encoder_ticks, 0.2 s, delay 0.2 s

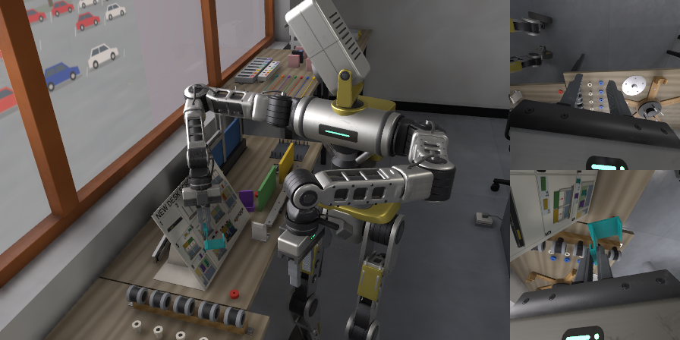R joints 110 83 -127 125 -99 55 -1, 373 -298 225, 25 22 -94, -69 72 -2, 9. L joints 102 21 -91 62 -81 98 -48, 553 132 385, -1 -1 -100, 100 0 -1, 42. Torso joints 461. Base. Camera 1198 486 1055, -71 -50 -50, -56 83 -4
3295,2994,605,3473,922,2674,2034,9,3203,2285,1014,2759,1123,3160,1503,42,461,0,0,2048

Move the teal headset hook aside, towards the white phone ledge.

3022,2965,653,3512,684,2538,2170,6,3205,2286,1008,2760,1127,3157,1503,42,462,0,0,2048
